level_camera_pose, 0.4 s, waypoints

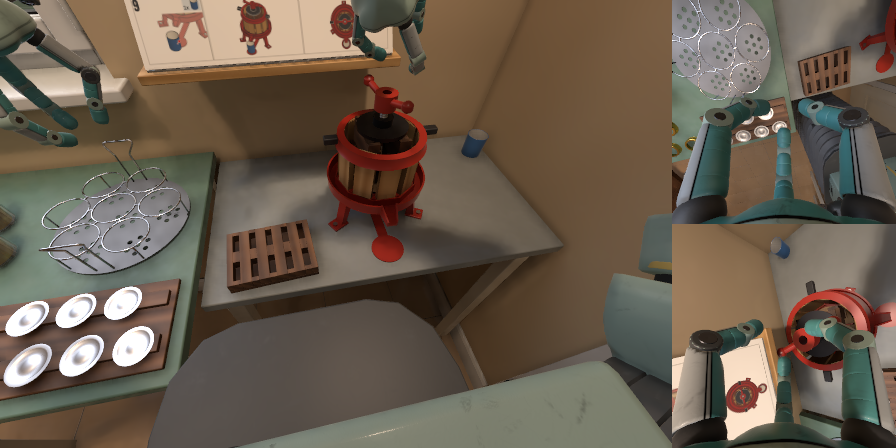R 105 157 478, 40 76 51, -52 65 -56, 54, tips 0 -35 147, 31 18 146, -30 18 146. L -341 194 325, 14 99 8, 86 -16 49, 37, tips 0 27 146, 22 -13 146, -23 -13 146. Base. Head -11 51. Camera 523, 0 78 62, 100 0 0
R526539369540576551448565444054t500500500i500500500m500500500 L415549331514599508586484549037t500500500i500500500m500500500 B500500500 E500500

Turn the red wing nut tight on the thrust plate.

R536535368562548561480586453055m499501500 L415548331t500500501
